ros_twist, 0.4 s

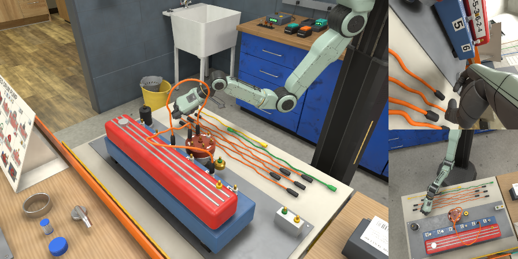R 751 -129 853, 16 -54 -83, 96 28 0, 11, tips 22 35 128, 23 77 131, 8 53 89, -14 48 80. Base. Camera 982 1008 1618, -20 -78 -59, -97 25 -1

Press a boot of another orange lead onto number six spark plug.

twist: {linear: {x: 0.005, y: 0.001, z: -0.094}, angular: {x: 0.03, y: 0.00, z: 0.01}}
gripper: {position: 0.011}
thumb: {thumb_x: 0.000, thumb_y: 0.000, thumb_z: 0.000}
index: {index_x: 0.000, index_y: 0.000, index_z: 0.000}
middle: {middle_x: 0.000, middle_y: 0.000, middle_z: 0.000}
ring: {ring_x: 0.000, ring_y: 0.000, ring_z: 0.000}
cmd_vel: {linear: {x: 0.000, y: 0.000}, angular: {z: 0.000}}
